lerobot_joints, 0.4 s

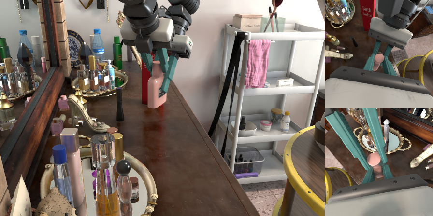R joints 61 18 34 110 24 48 81, 549 -311 1038, 35 46 -82, 79 -61 0, 25. L joints -29 46 8 65 25 72 89, 553 -304 1097, -28 -53 -80, -88 47 0, 28. Camera 689 438 1305, -18 -90 -40, -98 19 1
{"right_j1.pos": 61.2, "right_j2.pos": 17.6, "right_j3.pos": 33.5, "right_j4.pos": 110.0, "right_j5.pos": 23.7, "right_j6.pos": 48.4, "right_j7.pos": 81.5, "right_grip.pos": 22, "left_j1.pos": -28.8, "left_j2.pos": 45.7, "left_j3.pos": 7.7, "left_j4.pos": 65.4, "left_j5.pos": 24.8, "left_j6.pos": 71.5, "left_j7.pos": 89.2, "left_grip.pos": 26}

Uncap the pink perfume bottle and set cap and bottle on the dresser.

{"right_j1.pos": 61.2, "right_j2.pos": 17.6, "right_j3.pos": 33.5, "right_j4.pos": 109.9, "right_j5.pos": 23.7, "right_j6.pos": 48.5, "right_j7.pos": 81.6, "right_grip.pos": 0, "left_j1.pos": -29.0, "left_j2.pos": 45.6, "left_j3.pos": 7.6, "left_j4.pos": 64.5, "left_j5.pos": 24.7, "left_j6.pos": 72.6, "left_j7.pos": 89.8, "left_grip.pos": 0}
